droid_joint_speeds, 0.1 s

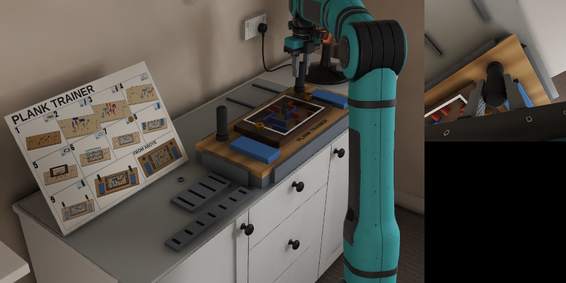R joints 20 12 87 0 80 156, 742 -242 135, 0 0 -100, 8 -100 0, 29. Camera -563 661 792, 79 -35 -50, -42 -91 -3

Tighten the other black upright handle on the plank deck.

[0.00, 0.00, 0.00, 0.00, 0.00, 0.08, 0.60]
